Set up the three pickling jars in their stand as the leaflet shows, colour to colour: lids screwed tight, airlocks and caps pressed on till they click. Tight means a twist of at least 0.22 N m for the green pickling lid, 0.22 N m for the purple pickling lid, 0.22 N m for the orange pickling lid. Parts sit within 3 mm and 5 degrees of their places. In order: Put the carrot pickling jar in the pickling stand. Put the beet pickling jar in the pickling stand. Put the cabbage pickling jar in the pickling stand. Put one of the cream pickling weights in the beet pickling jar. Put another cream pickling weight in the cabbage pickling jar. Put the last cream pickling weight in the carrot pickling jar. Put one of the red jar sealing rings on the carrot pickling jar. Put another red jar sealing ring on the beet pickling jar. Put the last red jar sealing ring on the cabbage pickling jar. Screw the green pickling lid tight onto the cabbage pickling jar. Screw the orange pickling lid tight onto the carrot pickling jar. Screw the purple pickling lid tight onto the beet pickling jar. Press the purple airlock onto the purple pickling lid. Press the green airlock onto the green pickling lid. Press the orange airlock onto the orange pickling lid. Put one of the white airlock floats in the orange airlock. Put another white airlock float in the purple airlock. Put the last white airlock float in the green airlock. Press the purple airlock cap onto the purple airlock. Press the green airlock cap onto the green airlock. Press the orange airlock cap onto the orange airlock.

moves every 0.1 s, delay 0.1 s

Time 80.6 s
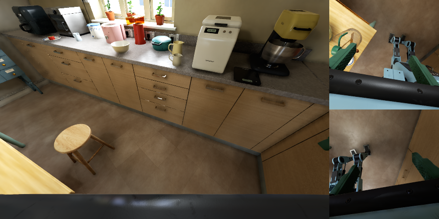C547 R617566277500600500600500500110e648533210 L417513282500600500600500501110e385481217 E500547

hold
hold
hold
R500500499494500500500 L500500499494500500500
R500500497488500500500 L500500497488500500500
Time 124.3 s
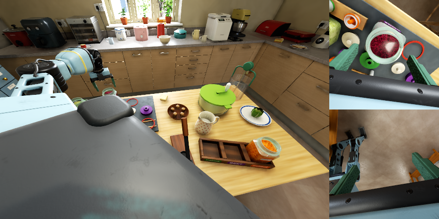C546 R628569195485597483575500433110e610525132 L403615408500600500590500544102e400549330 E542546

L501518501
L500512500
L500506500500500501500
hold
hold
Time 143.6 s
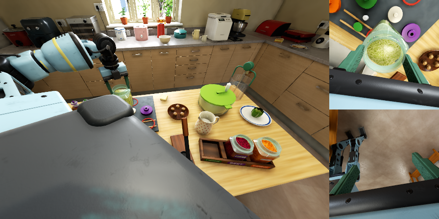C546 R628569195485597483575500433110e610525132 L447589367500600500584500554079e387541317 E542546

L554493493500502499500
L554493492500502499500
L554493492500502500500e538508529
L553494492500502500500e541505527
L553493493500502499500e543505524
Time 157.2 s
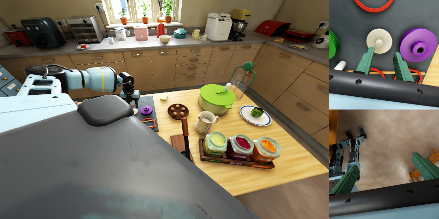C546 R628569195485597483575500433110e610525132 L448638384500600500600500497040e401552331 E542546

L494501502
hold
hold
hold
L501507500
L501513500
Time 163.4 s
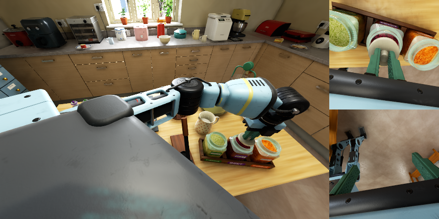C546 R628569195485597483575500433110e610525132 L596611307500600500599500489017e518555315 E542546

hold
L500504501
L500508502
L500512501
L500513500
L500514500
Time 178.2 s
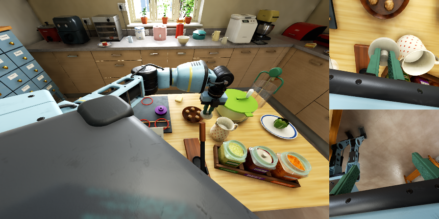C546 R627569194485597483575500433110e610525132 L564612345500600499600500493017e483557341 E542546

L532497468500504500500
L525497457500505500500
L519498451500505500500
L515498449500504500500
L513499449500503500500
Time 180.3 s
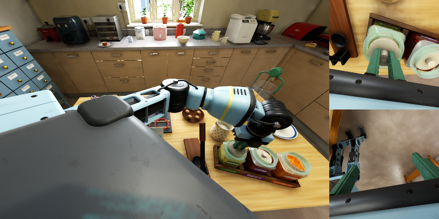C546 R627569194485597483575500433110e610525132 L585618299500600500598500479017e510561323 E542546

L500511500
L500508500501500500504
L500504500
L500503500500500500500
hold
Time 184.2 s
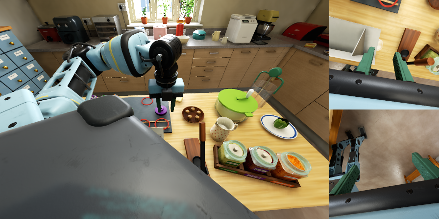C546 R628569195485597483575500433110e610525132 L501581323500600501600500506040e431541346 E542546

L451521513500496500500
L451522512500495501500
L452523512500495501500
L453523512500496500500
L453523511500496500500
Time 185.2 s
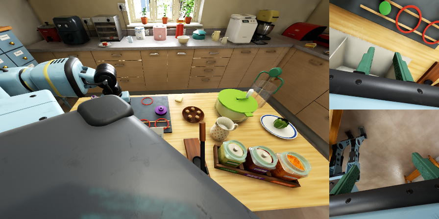C546 R628569195485597483575500433110e610526132 L449606335500600500597500523040e379542306 E542546

L451523508500496500500
L451522508500496500500
L452523507500496500500
L452523507501495500500e494497477
L451523507501495500500e495500480
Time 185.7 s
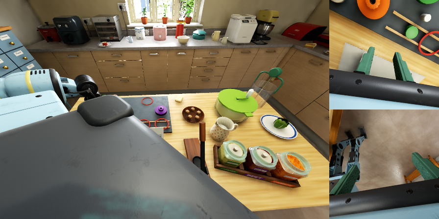C546 R628569195485597483575500433110e610525132 L423619340500600499595500530040e372538288 E542546

L452523507500496501500e497500486
L451523507500496501500e498501491
L452523507501496500500e498503492
L453522507501496500500e499505496
L457521506500496501500e500506501
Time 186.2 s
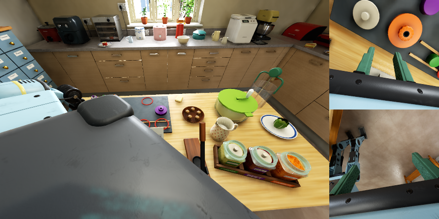C546 R628569195485597483575500433110e610525132 L397631344500600500593500537040e370538280 E542546

L465517506500496500500e500506502
L473513505e500505502
L482509503500499501500e500504502
L490504501500499501500e500502501
hold
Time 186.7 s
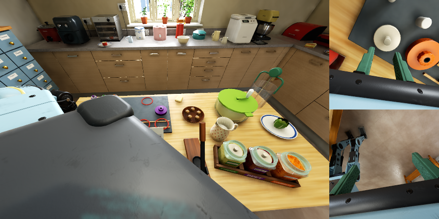C546 R628569195485597483575500433110e610526132 L381639346500600500591500541040e370542281 E542546

hold
L500500500
hold
L500502502
L500506507
L500511510
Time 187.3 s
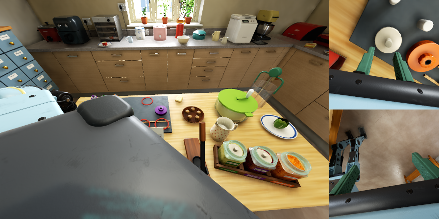C546 R628569195485597483575500433110e610525132 L381640347500600500591500542040e370542282 E542546

L500517510
L500519507
L500516503
L500511501
hold
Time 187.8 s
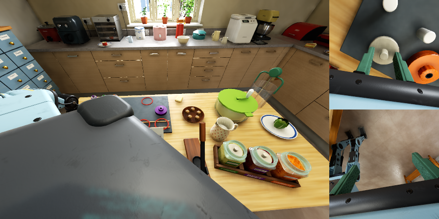C546 R628569194485597483575500433110e610525132 L381648350500600500591500542040e372545289 E542546

L500501500
L500500499501500500471
hold
L500500500
hold
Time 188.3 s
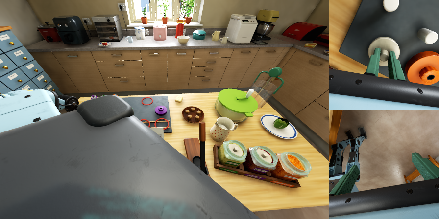C546 R628569195485597483575500433110e610525132 L381649351500600501591500542017e372545289 E542546

hold
L500500500500500500493
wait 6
L500494499
L501487500e498498493
L508481500e498496492
L518478500499501500500e498494493
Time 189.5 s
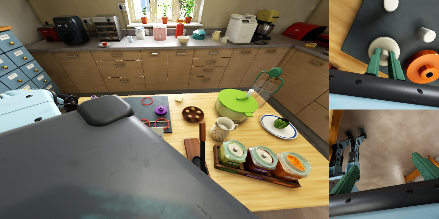C546 R628569194485597483575500433110e610525132 L381646350500600501591500542017e371544288 E542546

L531479501499502500500
L543482502500502499500
L550487502500503500500
L553489503500503500500e505502516
L554491502499503500500e506505519
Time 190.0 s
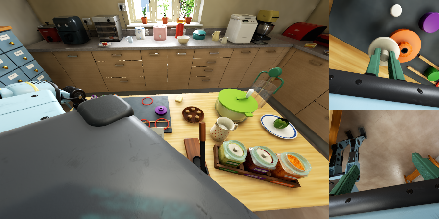C546 R628569195485597483575500433110e610525132 L399636351500600501592500539017e372541289 E542546

L553491502499503500500e508505523
L554492503500503499500e511504527
L553492503500503499500e513505528
L553493501500503500500e516507531
L554492502500503500500e519507533
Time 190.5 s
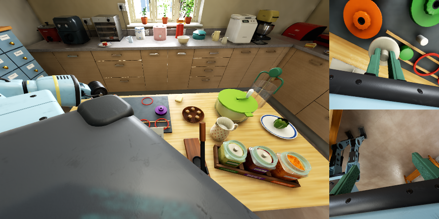C546 R628569194485597483575500433110e610525132 L428631352500600500594500534017e377544302 E542546

L554492503500503500500
L553494501499503500500
L554491502500503499500
L554492502500503499500
L554492502500503500500
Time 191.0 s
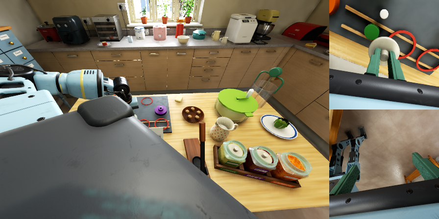C546 R627568194485597483575500433110e610526131 L457627352500600500596500528017e389547320 E542546

L553492502500503500500
L553493502500503500500e542501530
L554492502500503499500
L553491503500503499500
L553494501500503500500
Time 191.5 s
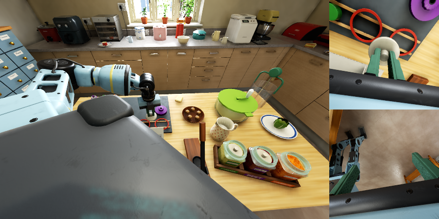C546 R628569195485597483575500433110e610525132 L487623353500600500597500523017e412549338 E542546

L553492502500503500500
L554492502500503500500
L553492502501502500500e551497512
L553492502501502499500
L554491502500503499500
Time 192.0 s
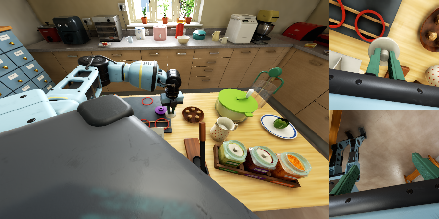C546 R628569195485597483575500433110e610525132 L515619354500600500598500518017e438550347 E542546

L553491501500503499500
L553492498500503500500
L553492495500503500500
L552492489501503500500
L550492484501504499500
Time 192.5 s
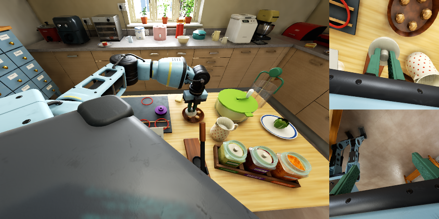C546 R627569194485597483575500433110e610525132 L544614353500600499599500513017e467550347 E542546

L548492479501504499500
L545493473500503500500
L541494468500503500500
L539494464500503499500
L535494462500503499500
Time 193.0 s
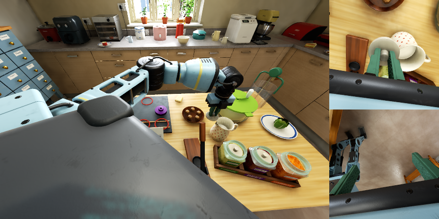C546 R627569194485597483575500433110e610525132 L569611340500600500600500506017e491549338 E542546

L530494461500503500500e531494478
L525495466
L520496473500502500500
L513499481
L508498489
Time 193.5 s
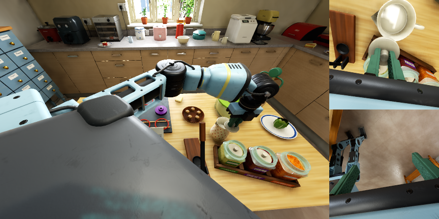C546 R628569195485597483575500433110e610525132 L585608321500600500600500502017e507548328 E542546

hold
hold
L500500500
hold
hold
B503496494
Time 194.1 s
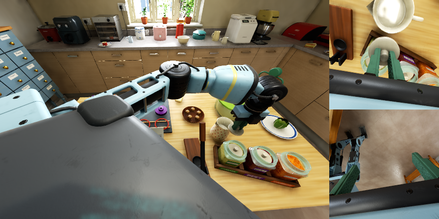C546 R628569195485597483575500433110e610525132 L587608318500600500600500501017e509548326 E542546

B509488482
B515480470
B520474461
B523469455
B524467452
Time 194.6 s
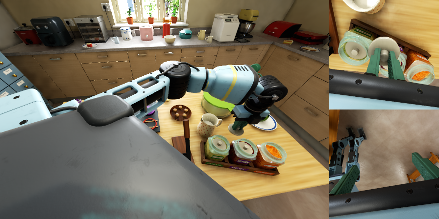C546 R628569195485597483575500433110e609525134 L587608318500600500600500501017e505548326 E542546

B523468453
B521472458
B518477466
B512484476
B506493488
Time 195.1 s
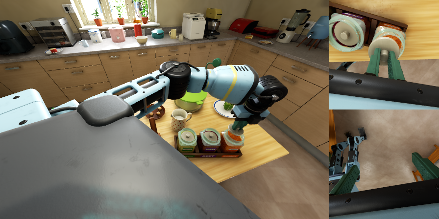C546 R628570195485597483575500433110e609525133 L587608318500600500600500501017e506548326 E542546

hold
hold
hold
hold
hold
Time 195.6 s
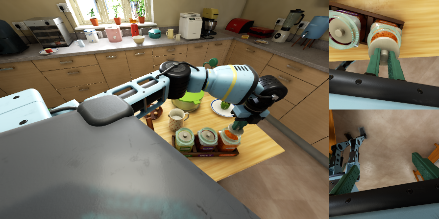C546 R628569195485597483575500433110e611525132 L587608318500600500600500501017e510548326 E542546

hold
hold
L499503501
L500506501
L500507502
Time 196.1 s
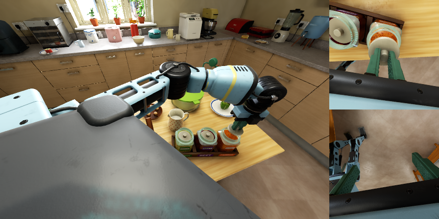C546 R628569195485597483575500433110e610525132 L587609318500600500600500501017e509548326 E542546

L500505501
L500503501500499500500
hold
hold
hold
L499504499
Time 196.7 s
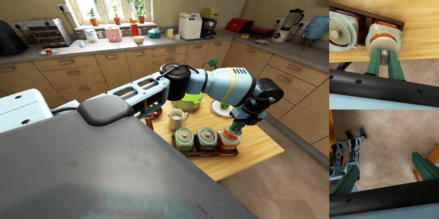C546 R628569195485597483575500433110e610525132 L587611319500600500600500502017e509549326 E542546

L498509498
L499512499
L500513500
L500514500
L500514500
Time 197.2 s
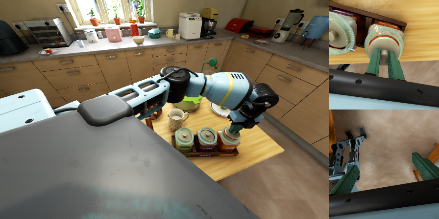C546 R628569195485597483575500433110e610525132 L587616318500600500600500502017e509552325 E542546

L500513500
L500513500
L500512501
L500509501
L500504500501500500500
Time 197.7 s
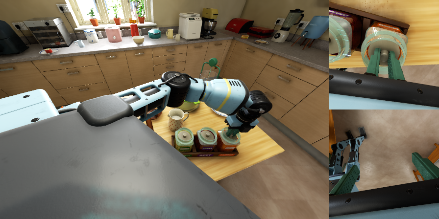C546 R628569195485597483575500433110e610525132 L587623318500600500600500502017e510556324 E542546

hold
hold
hold
L499500500499500500513
hold
L500500500500500500500
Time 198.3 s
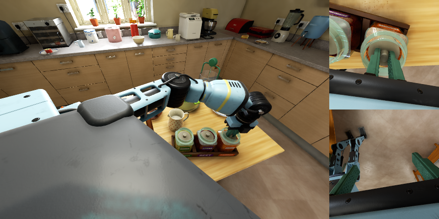C546 R628569195485597483575500433110e610525132 L587624318500600500600500502018e509556325 E542546

hold
L500497500
L500490500
L498482501
L495475502
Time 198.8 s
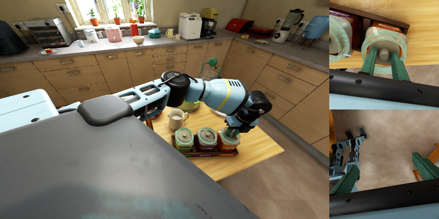C546 R628569195485597483575500433110e610525132 L586622318500600500600500502030e509555325 E542546

L485477505500498500500
L471486509500496500500
L459496514499496500494
L452499517499495500500
L449500518500494501500
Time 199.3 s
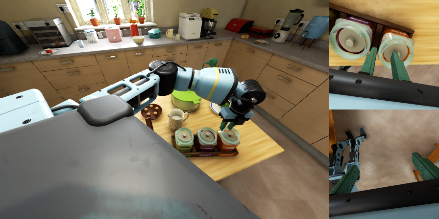C546 R628569195485597483575500433110e610525132 L575613322501600500600499506029e497550335 E542546

L448500518500494501500
L448501517500494501500
L447501517500494501500
L447501517499494500500
L447501518499495500500
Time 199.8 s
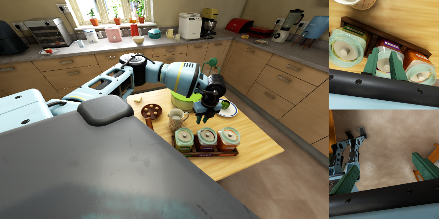C546 R628569195485597483575500433110e610525132 L547613332500600501598500518024e470549346 E542546

L448502518500495501500e448496504
L448502518500494501500e449495500
L449502517500494500500
L448503517500494500500
L448504517499494501500
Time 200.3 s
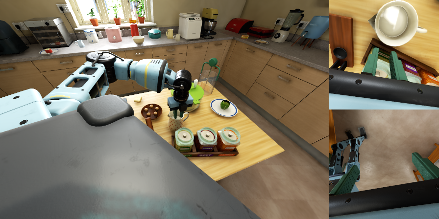C546 R628569195485597483575500433110e610525132 L519614342501600500596499528024e441548348 E542546

L449505518500494501500
L448507518500495501500
L448508517500494500500
L449509517500494500500
L449510517500494500500
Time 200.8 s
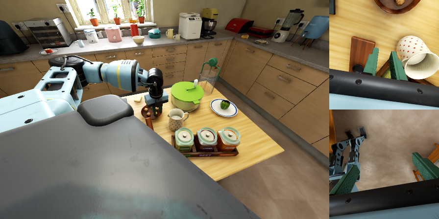C546 R628569195485597483575500433110e610525132 L491617352501600500592500538024e414549339 E542546

L449511518500494500500
L450512517500495501500
L449513517500494501500
L449513518500494500500
L449513517500494500500
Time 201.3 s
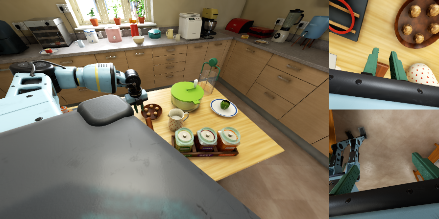C546 R628569195485597483575500433110e610525132 L463624362500600500588500548024e396548327 E542546

L449513517500494500500
L450512517501494500500e484500483
Re500500500 L449513518501494500500e487501485
L450513517500495500500e491501489
L450511518501495500500
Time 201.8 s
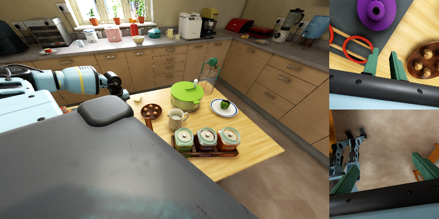C546 R627569194485597483575500433110e610526132 L435631371500600500582500558024e386547317 E542546

L448515516500494501500
L449512517500494500500
L449512517500494500500
L450512518501494501500
L450513518501494501500
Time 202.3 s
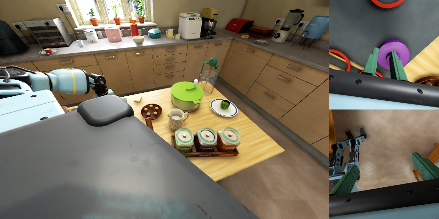C546 R628569194485597483575500433110e610525132 L408638381501600499575500566024e385547315 E542546

L451513517501494500500
L456511515501495500500
L464508513500496501500
L473506509500497501500
L483503507
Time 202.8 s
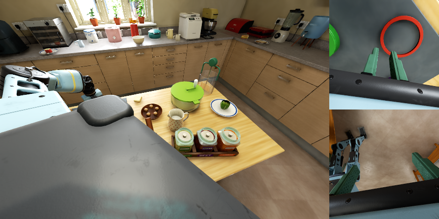C546 R628569195485597483575500433110e610525132 L384644390501600499568500573024e392550323 E542546

L490501504
hold
hold
hold
hold
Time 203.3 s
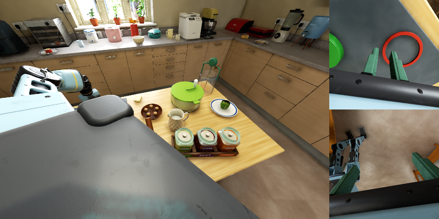C546 R628569195485597483575500433110e610525132 L379645391500600499567500574024e395552326 E542546

L500504501
L499508501
L499512501501500501500
L499514502
L500512501
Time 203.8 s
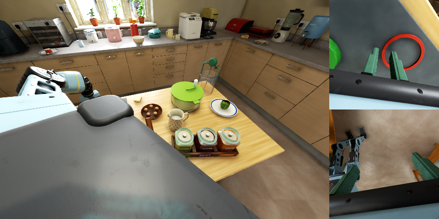C546 R628569194485597483575500433110e610525132 L379649392500600500567500574024e397554327 E542546

L500507501
L500503500
hold
hold
L500500500500500500476
hold
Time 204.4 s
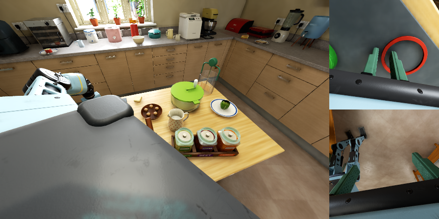C546 R628569195485597483575500433110e610525132 L379652392500600500567500574024e399556329 E542546

hold
hold
hold
hold
L500494500
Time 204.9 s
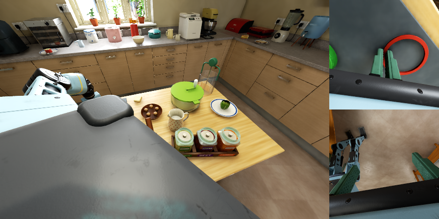C546 R628569194485597483575500433110e610525132 L379652392500600500567500574007e399556329 E542546

L501486499
L505478497
L512475495499501499500
L526479493499502499500
L540485491499503499500
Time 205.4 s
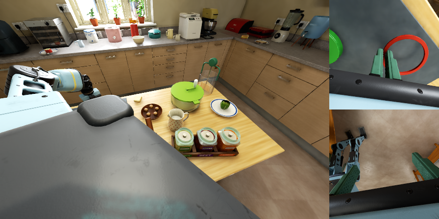C546 R628569195485597483575500433110e610525132 L382642391500600500568500573007e393550324 E542546

L550487490499505500500
L553486488499505500500
L553486488500505500500
L552487488500505499500
L553488489499505499500
